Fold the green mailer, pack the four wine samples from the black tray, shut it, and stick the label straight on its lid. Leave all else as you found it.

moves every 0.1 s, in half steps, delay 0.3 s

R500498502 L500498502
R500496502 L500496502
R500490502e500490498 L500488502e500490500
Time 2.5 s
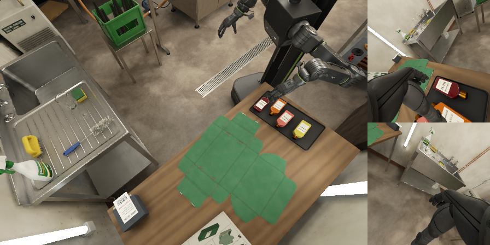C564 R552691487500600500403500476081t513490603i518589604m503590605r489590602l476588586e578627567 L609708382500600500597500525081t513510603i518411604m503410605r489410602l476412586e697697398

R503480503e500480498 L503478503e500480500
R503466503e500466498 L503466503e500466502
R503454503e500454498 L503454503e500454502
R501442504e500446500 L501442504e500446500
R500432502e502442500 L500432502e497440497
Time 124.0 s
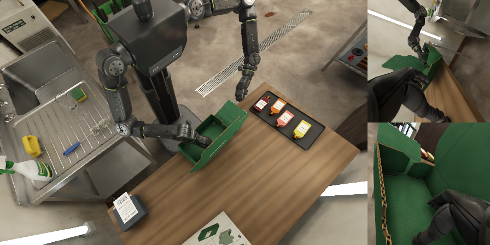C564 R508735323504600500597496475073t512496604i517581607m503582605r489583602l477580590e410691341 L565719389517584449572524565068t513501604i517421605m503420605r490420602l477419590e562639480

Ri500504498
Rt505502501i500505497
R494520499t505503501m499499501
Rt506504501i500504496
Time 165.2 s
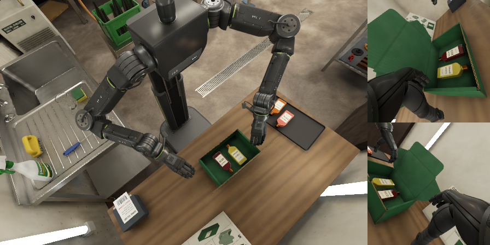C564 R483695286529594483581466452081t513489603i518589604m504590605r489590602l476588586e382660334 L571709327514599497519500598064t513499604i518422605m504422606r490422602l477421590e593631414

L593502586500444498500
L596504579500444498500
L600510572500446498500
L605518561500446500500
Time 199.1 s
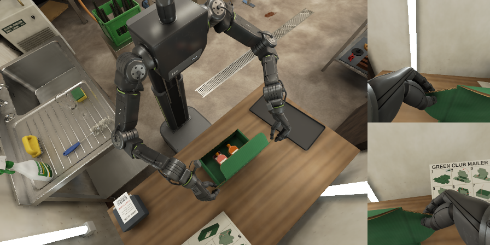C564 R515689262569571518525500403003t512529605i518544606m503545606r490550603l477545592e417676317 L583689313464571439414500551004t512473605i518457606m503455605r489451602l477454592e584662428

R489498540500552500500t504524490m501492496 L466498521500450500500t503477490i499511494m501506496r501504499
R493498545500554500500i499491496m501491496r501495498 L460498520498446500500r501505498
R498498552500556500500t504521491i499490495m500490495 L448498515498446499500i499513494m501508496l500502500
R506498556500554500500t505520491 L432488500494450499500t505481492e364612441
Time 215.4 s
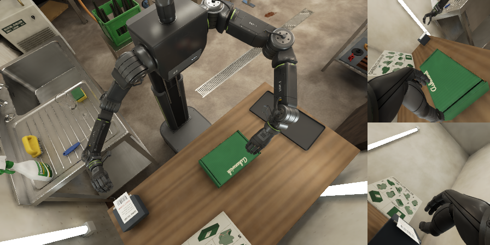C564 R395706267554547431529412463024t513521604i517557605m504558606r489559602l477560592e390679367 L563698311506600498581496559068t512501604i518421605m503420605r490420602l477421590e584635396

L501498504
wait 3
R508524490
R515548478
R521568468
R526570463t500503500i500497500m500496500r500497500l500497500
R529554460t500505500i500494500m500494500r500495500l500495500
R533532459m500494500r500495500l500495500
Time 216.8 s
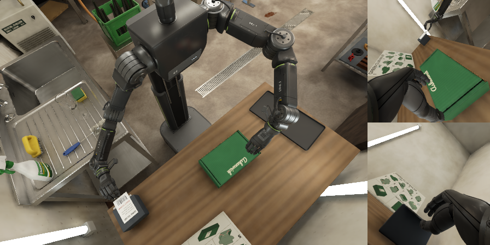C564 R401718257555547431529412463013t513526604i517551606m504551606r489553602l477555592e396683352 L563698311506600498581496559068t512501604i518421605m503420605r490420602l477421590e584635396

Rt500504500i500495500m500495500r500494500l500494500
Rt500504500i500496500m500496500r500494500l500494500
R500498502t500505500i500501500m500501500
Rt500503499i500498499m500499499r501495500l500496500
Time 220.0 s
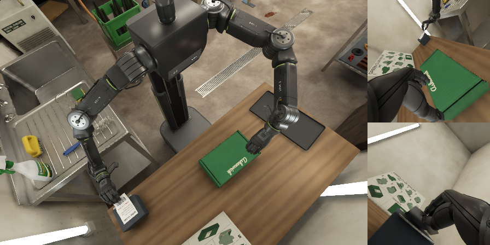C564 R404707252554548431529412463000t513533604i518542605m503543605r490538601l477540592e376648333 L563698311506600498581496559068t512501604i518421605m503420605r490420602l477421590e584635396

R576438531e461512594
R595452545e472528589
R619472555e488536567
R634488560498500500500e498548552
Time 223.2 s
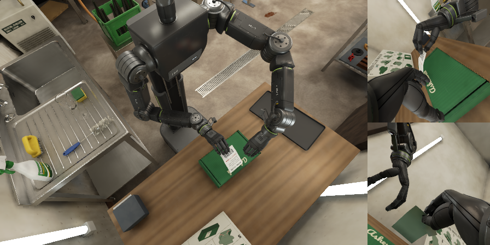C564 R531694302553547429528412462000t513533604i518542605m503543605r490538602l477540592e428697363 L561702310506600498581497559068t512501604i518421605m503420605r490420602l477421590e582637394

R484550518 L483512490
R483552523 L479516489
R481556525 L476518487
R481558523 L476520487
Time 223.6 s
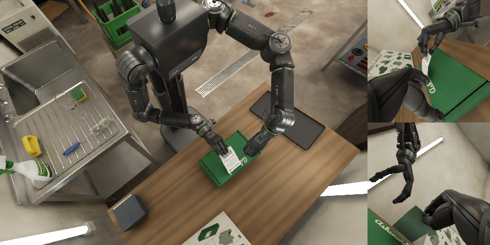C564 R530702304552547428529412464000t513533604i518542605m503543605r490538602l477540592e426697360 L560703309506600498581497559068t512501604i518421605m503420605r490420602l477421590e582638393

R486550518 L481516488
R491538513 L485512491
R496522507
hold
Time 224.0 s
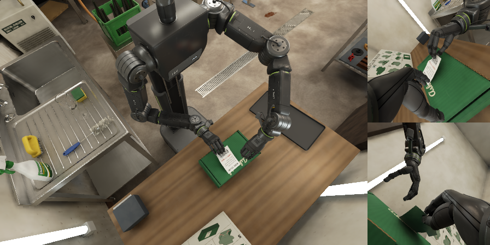C564 R527710307552547428529412464000t513533604i518542605m503543605r490538602l477540592e424696361 L557706307506600498581497559068t512501604i518421605m503420605r490420602l477421590e579640390

Rt500508497i499494498r500498499
hold
hold
R498500500 L464510472
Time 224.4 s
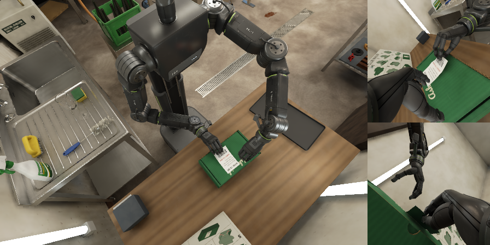C564 R526713308552547428529412464000t513533604i518542605m503543605r490539602l477540592e424696360 L556707306506600498581497559068t512501604i518421605m503420605r490420602l477421590e578640389

L435522446
L428538440
L443546454
L470546477
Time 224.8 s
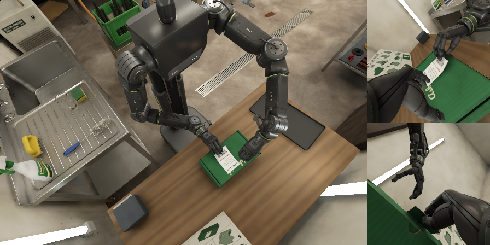C564 R527713308551547428529412464000t513533604i517542605m503542605r489539602l477540592e424696360 L554708304506600498581497559068t512501604i518421605m503420605r490420602l477421590e575641386

Rr501497498 L485540491
L496526499
Rt500507498i500496498m500498499r501498499
Rt500502500i500499500m500499500r500500501
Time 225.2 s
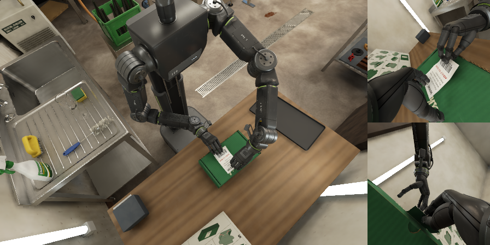C564 R526713308552547428529412463000t513533604i517542605m503542605r489539602l477540592e424696361 L546715297506600498581496559068t512501604i518421605m503420605r490420602l477421590e566646379

Rt500499500i500501500m500501500r499501501l500501500 Li500499501
Ri500501500m500501500r499502500l500502500 Lm500500501
Rt500498500i500503500m500502500r500503500l500503500
Rt500497500i500503500m500503500r500504500l500503500 Li500498500
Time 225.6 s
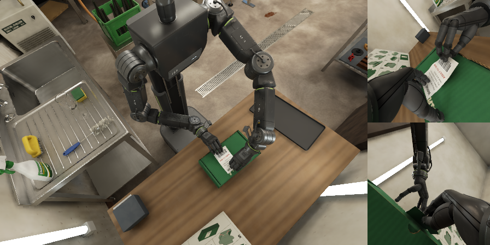C564 R526713308552547428529412464000t513532604i518543606m503543605r490539602l477540592e424696360 L545716297505600497581498559067t512501604i518422605m503421605r490420602l477421590e566647379

Rt500494500i500507500m500508500r500507500l500506500
Rt500493500i500507500m500508500r500509500l499511500 Li500497499
Rt500493500i500506500l500510500
Rt500495500r500507500
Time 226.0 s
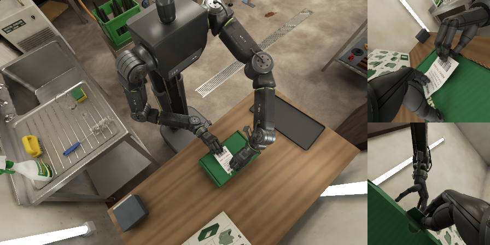C564 R526713308551547428529412464005t513529604i517546605m503547605r489543602l477544592e424696360 L545716297505600497581498559067t512501604i518422606m503421605r490420602l477420590e566647379

Rt499496500r500504500 L499508502
Rl500501500 Lm500499501
Rt499499500
hold
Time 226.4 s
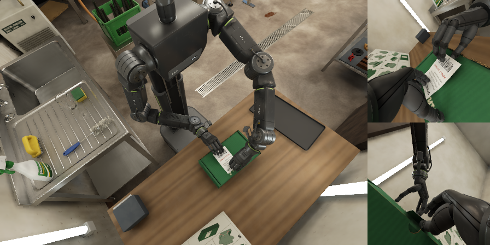C564 R526713308552547428529412464018t513522604i517552605m503552605r489552602l477554592e424696360 L545716297505600497581498559068t512501604i518420605m503421605r490420602l477420590e566647379

Rt499501500 Lm500499502
Rt499502500 Li500501500
Rt500503500 Lm500498502
R497500505t500504500
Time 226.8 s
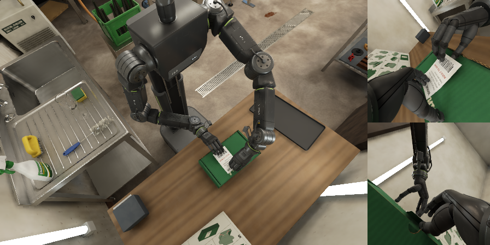C564 R526713308552547428529412464019t513521604i517552605m503553605r489553602l477555592e424696360 L545716297505600497581498559068t512501604i518419605m504421605r490420602l477420590e566647379

R494500508
R491498513
R489498515t500501500
R489498515 Lm500497501
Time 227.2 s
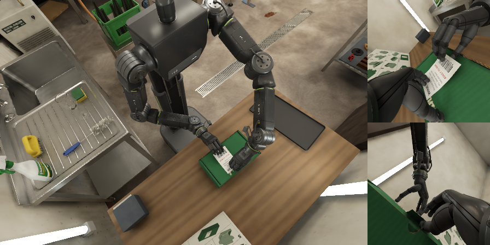C564 R526713308551547428529412463016t512524604i517552605m503553605r489553602l477555592e424696361 L545716297505600496581498559068t512501604i518420605m504422605r490420602l477420590e566647379

R489498515
R487498515
R487500515
R491500513
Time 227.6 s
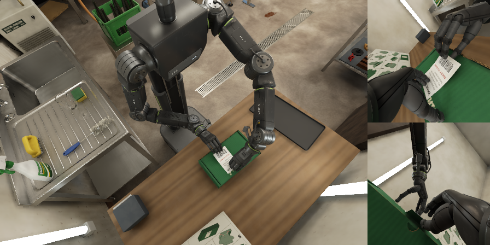C564 R525713310551547428529412463014t512526604i517552605m503553605r489553602l477555592e422696362 L545716297505600496581498559068t512501604i518420605m504421605r490420602l477420590e566647379

R494500510
hold
Lm499497502
hold
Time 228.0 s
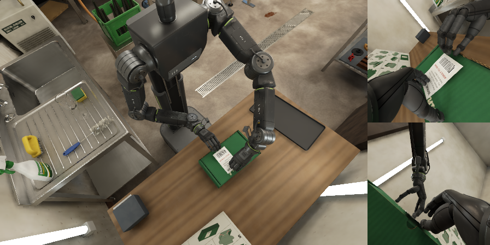C564 R523713313551547428529412464014t512526604i517552605m503553605r489553602l477555592e421696363 L545716297505600496581498559068t512501604i518420605m504421605r490420602l477420590e566647379

hold
R498500500 Lm500496501
hold
R496500499
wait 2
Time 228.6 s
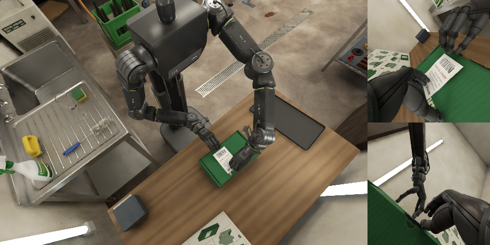C564 R523713313551547428529412464014t512526604i517552605m503553605r489553602l477555592e420696363 L545716297505600496581498559068t512501604i518420605m504421605r490420602l477420590e566647379

hold
Lm499496501
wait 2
R488504517504500501500
R478510534507498504500e473494517
R476528543519494512500e467492525
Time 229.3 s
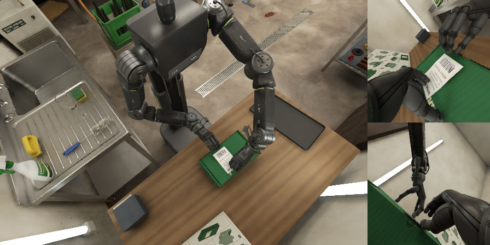C564 R522713313551547428529412464014t512526604i517552605m503553605r489553602l477555592e420696363 L545716297505600496581498559068t512501604i518420605m503421605r490420602l477420590e566647379

R482544537528490522500e474492527 Lm499495501
R493554520535488526500 L499508502
R499552506535488526500 L495508505m500495501
R502538501527492518500 L489508515
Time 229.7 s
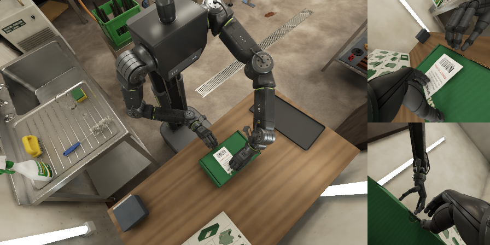C564 R519718319550557435537418456014t512526604i517552605m503553605r489553602l477555592e416695366 L545716297505600496581498559068t512501604i518420605m503421605r490420602l477420590e566647379

L481510525
L476510535
L473510540m502497501
L471510540
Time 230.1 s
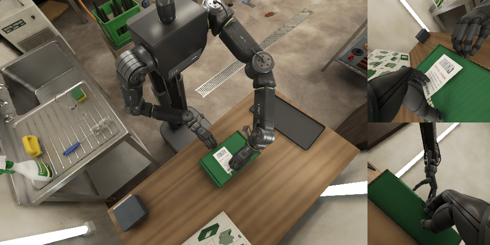C564 R519723320547570445545428447014t512526604i517552605m503553605r489553602l477555592e415694370 L544716298505600496580498559069t512501604i518420605m502419605r490420602l477420590e567647380

L471508540m503501501
Rm500498500 L471510542i501502501m503503501
L471510542i501502501m504504501
L471510542m504505501
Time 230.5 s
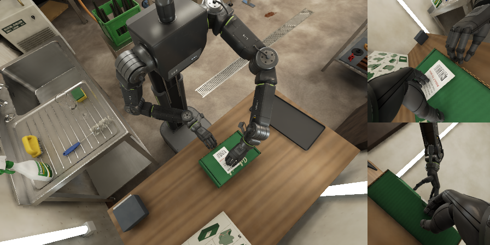C564 R519723320546570446546429447015t512526604i517552605m503554605r489553602l477555592e415694370 L540716303505600496580498560071t512501604i517420605m501415605r490420602l477420590e572645384

Rm501497500 L473508542m503506501
L473508542i500499500
L473508542m502506500
R501504498m500497500 L478508536
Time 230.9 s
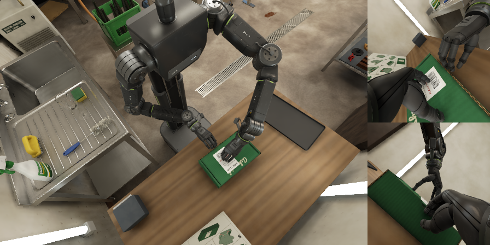C564 R519723320546570446546429447015t512526604i517552605m503554605r489553602l477555592e415694370 L536717310505600496580498560069t512501604i518421606m503418605r490420602l477420590e575643387

L480506530504502499500
Rm500502501 L487506522
Rm500503501 Li501502500m501502501
Rm500504501 Lm501501501
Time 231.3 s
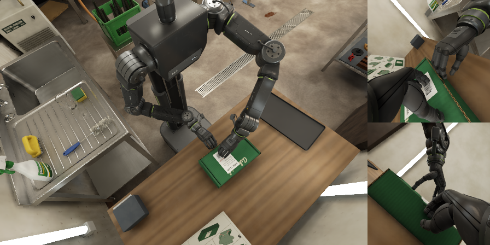C564 R520724320546571446546429447012t512526604i517552605m504549605r489553602l477555592e416694370 L532717314505600497580498559068t512501604i517420605m504422605r490420602l477420590e578641389

Rm500504501
Rm499505501 Lm501500502
Rm499505501 Li500499500m501499502
R496494499500498500500t500498500i500502500m499508501r500502500l500502500 L501498506t500502500i500497500m500496502r500497500l500497499
R472464496494490493500t500492500i500508500m500513501r500508500l500508500 L513464509t500507500i500492500m500489501r500494500l499494497
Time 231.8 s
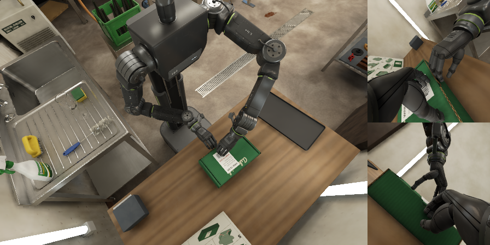C564 R519724320546571446546429447013t512526605i517552605m503550605r489553602l477555592e416694370 L532717315505600497581498559067t512501604i518421605m504423605r490420602l477420590e578641389

R447428492488478486500t500487500i500513500m500520500r500512500l499513500 L527426516t500509499i500491499m500485500r500490500l500493497
R431396478483470481500t500486500i500514500m500522499l500512500 L559406531l499494497
R427380464480466478500t500491500m500511500r500509500l500508500 L586410549m499497499l500497498
R437380454480468478500m500501500l501504500 L610424562
R449394453483470480500m500496501 L619434566m499502499
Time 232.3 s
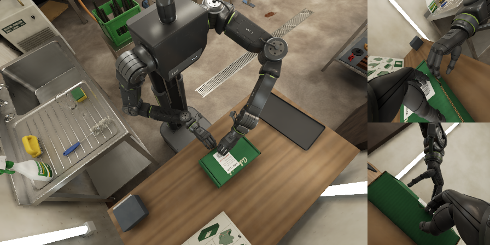C564 R514716318554566448547425454040t512514605i518565605m503569605r489564602l476567592e406690365 L536709317506600498581497559081t512510603i518412604m504409606r490411602l477414587e582636392

R469424464 L606448556
R483458480494488491500m500498500 L583460545
L550476529
L525486517
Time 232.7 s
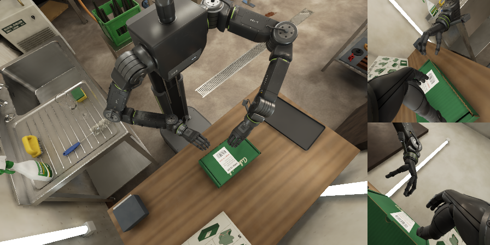C564 R505699312568555452545416468047t512510605i518569605m503570605r489569602l477571592e392680351 L553698325506600497581497559081t512511603i518411604m503410605r490410602l477412585e590630406

hold
hold
hold
hold
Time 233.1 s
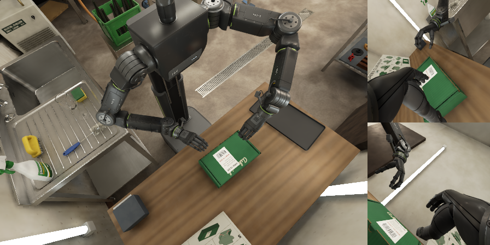C564 R505697310570553453544415470047t512510605i518569605m503569605r489569602l477571592e391678349 L559695329506600498581497559081t512511603i518411604m503410605r490410602l477412585e592629411

hold
R499498502
hold
hold
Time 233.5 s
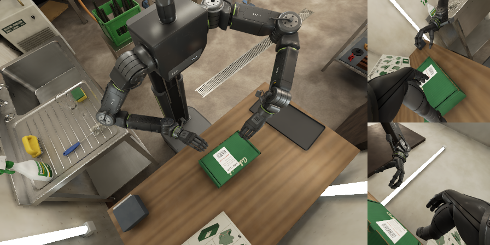C564 R505697310570553453544415470047t512510605i518569605m503569605r489569602l477571592e391678349 L559695329506600498581497559081t512511603i518411604m503410605r490410602l477412585e592629411

hold
hold
hold
hold
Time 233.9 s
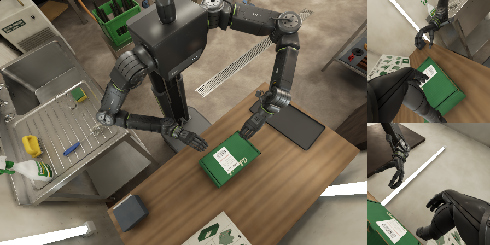C564 R505697310570553453544415470047t512510605i518569605m503569605r489569602l477571592e391678349 L559695329506600498581497559081t512511603i518411604m503410605r490410602l477412585e592629411

done
